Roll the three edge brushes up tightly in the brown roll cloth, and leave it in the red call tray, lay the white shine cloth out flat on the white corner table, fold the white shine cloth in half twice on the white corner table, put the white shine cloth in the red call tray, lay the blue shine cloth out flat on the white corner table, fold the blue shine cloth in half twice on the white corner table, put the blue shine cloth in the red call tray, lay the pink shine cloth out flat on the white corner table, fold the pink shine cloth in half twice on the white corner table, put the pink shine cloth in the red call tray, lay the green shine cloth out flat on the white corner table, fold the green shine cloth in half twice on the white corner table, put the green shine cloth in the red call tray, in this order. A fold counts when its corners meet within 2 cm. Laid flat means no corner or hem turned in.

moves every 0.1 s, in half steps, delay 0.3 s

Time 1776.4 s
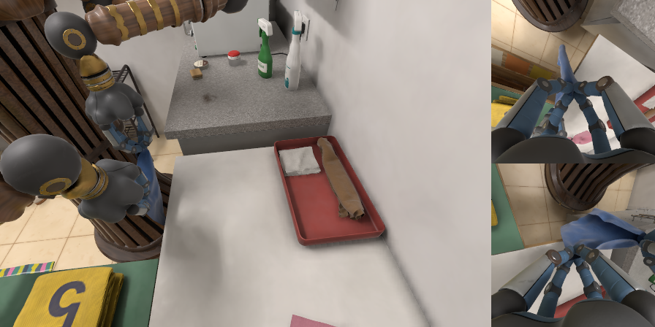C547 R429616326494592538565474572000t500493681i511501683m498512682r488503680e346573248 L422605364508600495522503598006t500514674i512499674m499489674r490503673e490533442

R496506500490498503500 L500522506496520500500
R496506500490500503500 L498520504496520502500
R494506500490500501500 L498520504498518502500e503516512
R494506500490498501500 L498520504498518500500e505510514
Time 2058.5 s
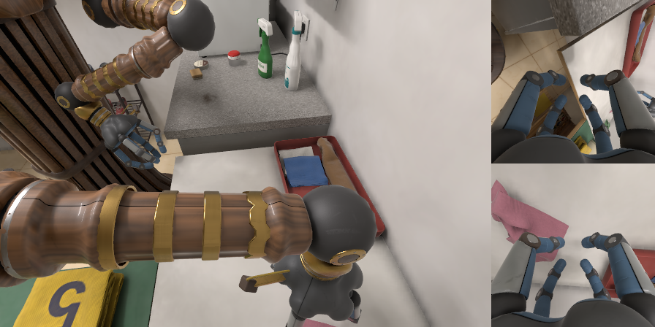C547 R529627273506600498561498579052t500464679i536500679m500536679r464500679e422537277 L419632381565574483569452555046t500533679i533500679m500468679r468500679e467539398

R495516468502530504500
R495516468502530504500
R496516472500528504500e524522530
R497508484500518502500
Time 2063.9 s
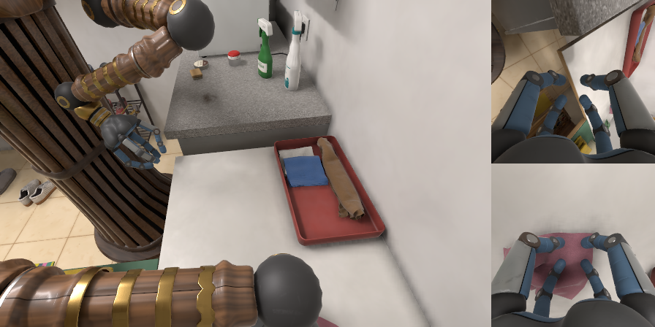C547 R511643264501600499582500557052t500464679i535500678m500536679r464499679e407558266 L419632381565574483569452555046t500533679i533500679m500468679r468500679e468539398

R467504517500492500500
R467504519500492502500i504499502
R468504521500492502500t500499501m499500500
R468504523500488500500
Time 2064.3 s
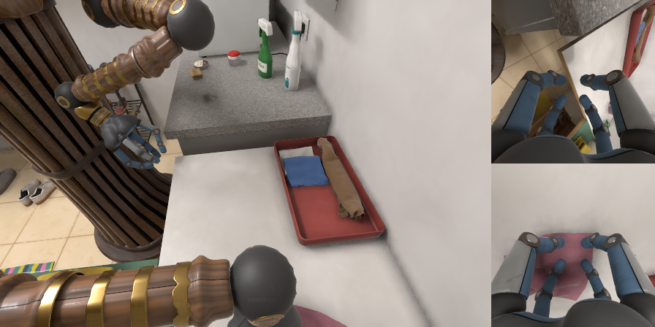C547 R504643267501600499579500561053t500464679i535500679m501536679r464499679e400557261 L419632381565574483569452555046t500533679i533500679m500468679r468500679e468539398

R466504525500486500500i505500502
R464506527500486500500
R466506527500486500500e479502490
R466506527502486500500e479500490
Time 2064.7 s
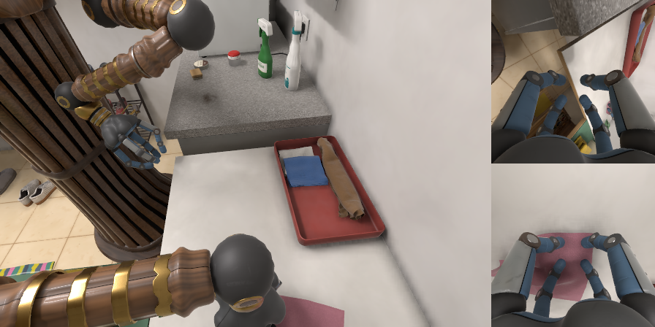C547 R497643271500600499574500568053t500464679i535500679m500536679r464499679e394558258 L419632381565574483569452555046t500533679i533500679m500468679r468500679e468539398

R468506527502486502500t500499500
R468506525500486502500
R470506524500486500500i506499502
R474506522500486500500m501500500
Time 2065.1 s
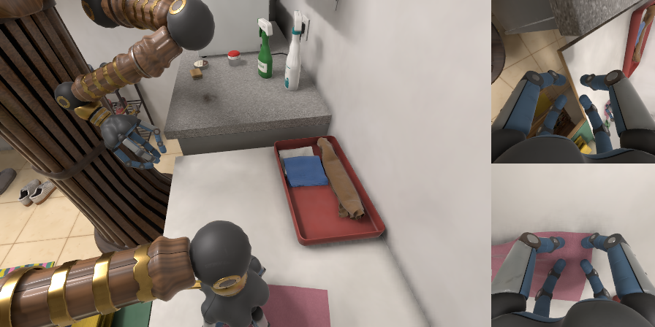C547 R491643276500600499566500575052t500464679i535500679m499536679r464499679e389557256 L419632381565574483569452555046t500533679i533500679m500468679r468500679e468539398

R478506520500488500500
R481506516500492500500i506500502
R485506513502494500500m501499500
Ri507500502
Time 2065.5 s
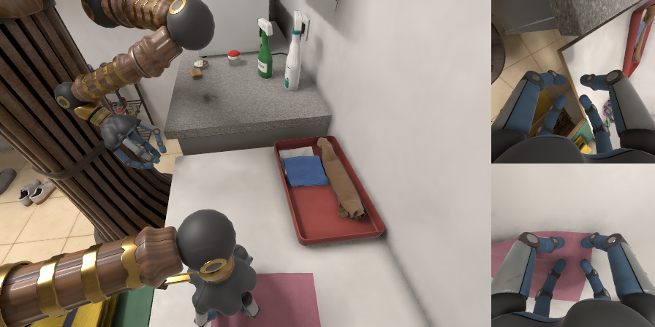C547 R486643281500600499558500581053t500464679i535499679m500536679r464499679e386557254 L419632381565574483569452555046t500533679i533500679m500468679r468500679e468539398

hold
hold
R490506505500498500500i505501502m500501500
R485506507500496500500
R481504508500494500500
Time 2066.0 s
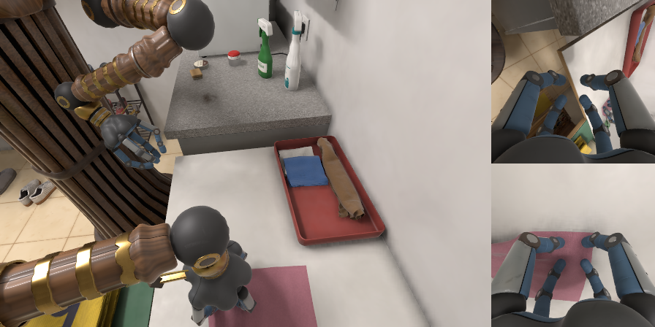C547 R484643282500600500556500583051t500464679i537499679m500535679r464499679e385558254 L419632381565574483569452555046t500533679i533500679m500468679r468500679e468539398

R477506508500492500500
R475506510500490500500t500500501e488498495
R473506510500490500500i504499502
R473506510500488500500t500499501
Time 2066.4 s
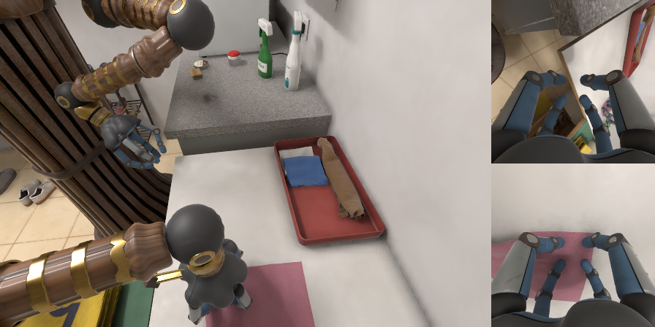C547 R481643283500600500552500585052t500464679i537501679m500536679r464499679e382558253 L419632381565574483569452555046t500533679i533500679m500468679r468500679e468539398

R471506510500488500500m499500500
R471506510500488500500
R473506510500488500500
R475506512500486500500
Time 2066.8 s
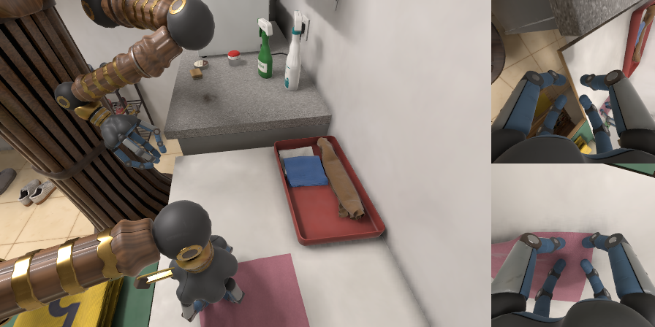C547 R476643284500600499544501590051t500466679i536500679m500536679r464499679e379556251 L419632381565574483569452555046t500533679i533500679m500468679r468500679e468539398

R477506512502486500500t500497500i505499502
R477506514502484500500m501500500
R475506514500484502500
R475504516500482502500t500498501i505499503m501500501
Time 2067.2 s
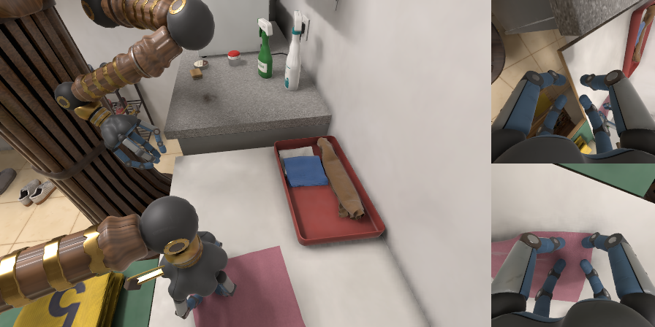C547 R471643286500600500535500594051t500465679i536500679m499536679r464499679e375556250 L419632381565574483569452555046t500533679i533500679m500468679r468500679e468539398

R477504516500482500500i502500501m501500500e490498497
R477504518500482500500t500503499i495500498m500495498r506501498e490498497
R477506518500482500500t500506498i492501497m500492497r509501497e490500497
R479504518502480500500i494501498m500494498r507500498
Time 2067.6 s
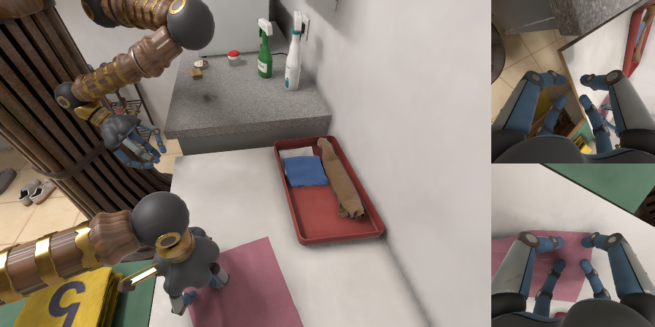C547 R467643289500600499523501597053t500463679i535499679m500535679r464499679e373555249 L419632381565574483569452555046t500533679i533500679m500468679r468500679e468539398

R481502520502482500500m500498499r503500499
R484502521500482500500t500500501i500500501m500501501r499500501
R484502521500482500500t500499501i502500501m500502501r498500501
R484502521502482500500t500498501
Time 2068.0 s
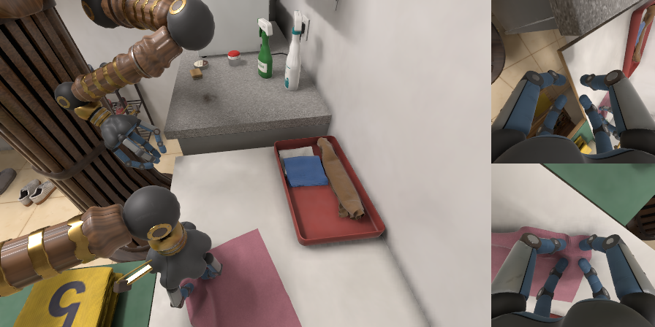C547 R463643292500600500509500600040t500469677i529500676m500529676r472500676e371555248 L419632381565574483569452555046t500533679i533500679m500468679r468500679e468539398

R486502521502484500500i502500501m500502501r498500501
R486502523502484502500t500498501i502500501
R486502523502482502500m500502501r498500501
R486502523500482500500i502500501
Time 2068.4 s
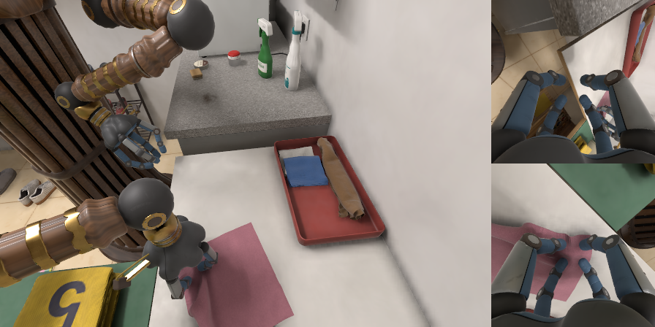C547 R460643296500600499496501600043t500468677i530500677m500530677r470500677e370554248 L419632381565574483569452555046t500533679i533500679m500468679r468500679e468539398

R486504525500482500500
R488504525502482502500m500502501e506500502
R488504525502482502500e508494501
R488504527500482500500e506500502
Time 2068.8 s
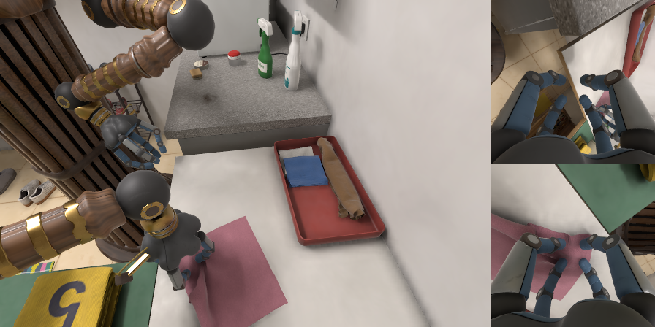C547 R458643300500600499482501598045t500467678i531500678m500531678r469499678e370554248 L419632381565574483569452555046t500533679i533500679m500468679r468500679e468539398

R490504527500482500500e506504502
R490504527502482502500
R490504529502482502500r498501501
R490504529500480502500
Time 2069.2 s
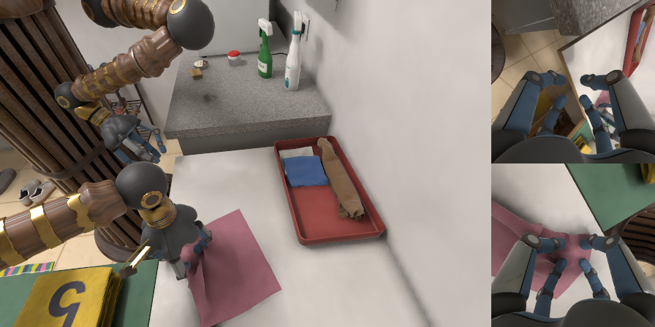C547 R456643305501600499469501595045t500467678i531500678m500531678r469499678e371553248 L419632381565574483569452555046t500533679i533500679m500468679r468500679e468539398

R490504529500480500500t500499501
R490504529502482500500
R490504529502482502500
R490504529500482502500
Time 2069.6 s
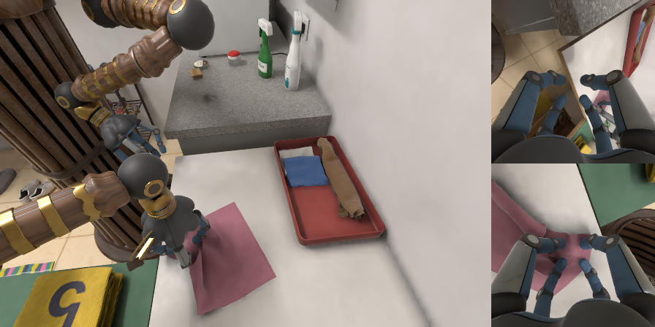C547 R455643311500600499456501590045t500467678i532500678m500532678r469500678e374552249 L419632381565574483569452555046t500533679i533500679m500468679r468500679e468539398

R492504529500482502500
R492504529502482502500
R492504529502482502500
R492504529500482500500
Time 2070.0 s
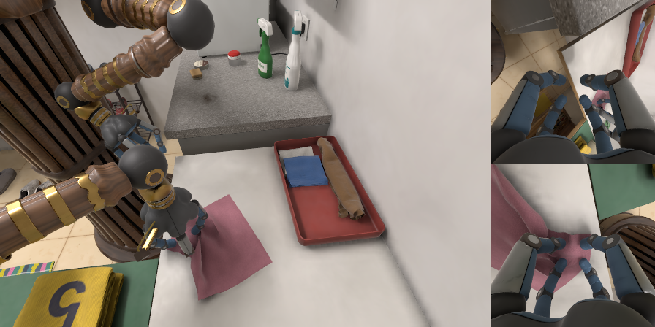C547 R453643316500600499444501583046t500467678i532500678m500532678r469500678e376552250 L419632381565574483569452555046t500533679i533500679m500468679r468500679e468539398

R492504529500482500500
R492504529502482502500
R492504527502482502500e517498507
R492504527500484502500
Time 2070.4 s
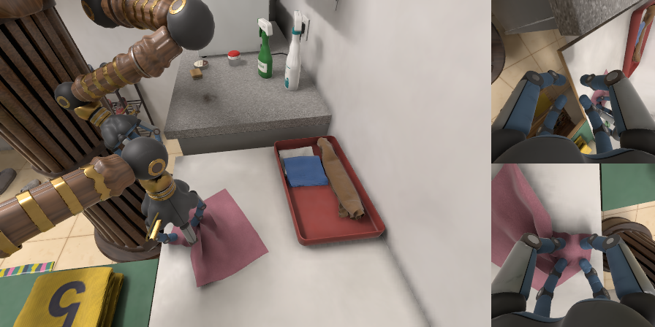C547 R452643322501600499434501575046t500467678i532500678m500532678r469500678e379552251 L419632381565574483569452555046t500533679i533500679m500468679r468500679e468539398

R494504525500486502500
R494504525502486502500
R494504525502488502500
R494504523500490502500
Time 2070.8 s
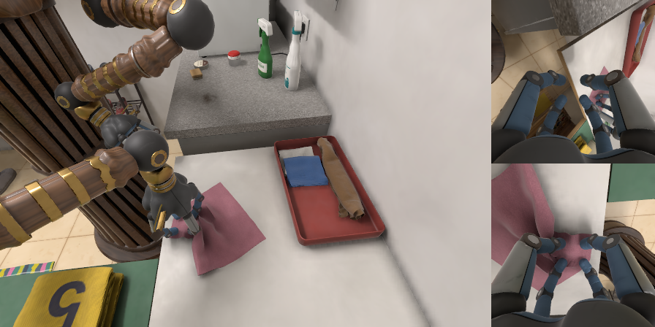C547 R451643326500600499425501566046t500467678i532500678m500532678r469500678e383551252 L419632381565574483569452555046t500533679i533500679m500468679r468500679e468539398

R496504522500490500500
R496506520500492500500
R495504514500494502500
R497504510
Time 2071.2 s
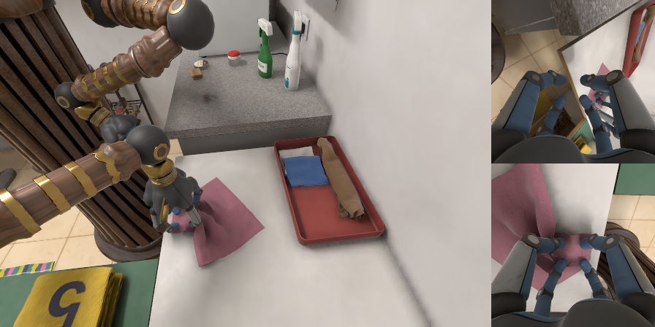C547 R451643331501600499420501560046t500467678i532500678m500532678r469500678e386551253 L419632381565574483569452555046t500533679i533500679m500468679r468500679e468539398

hold
hold
hold
R498506502
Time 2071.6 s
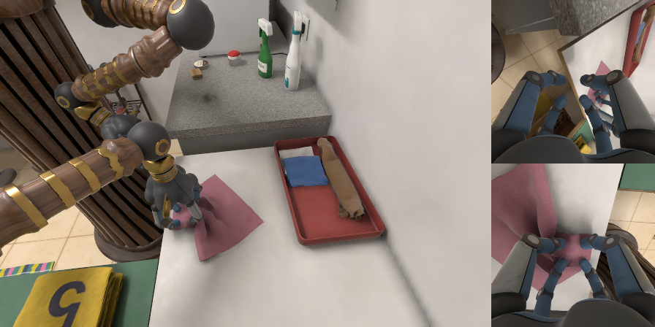C547 R451643332500600499418501558046t500467678i532500678m500532678r469500678e387551254 L419632381565574483569452555046t500533679i533500679m500468679r468500679e468539398

Re500502500 Le502496502
Re500500502 L498500502e500492502
Re500496502 L498502502e500492500
R496508504 Le500490498
Re502492502 Le500490500
Re500490504 Le500488500
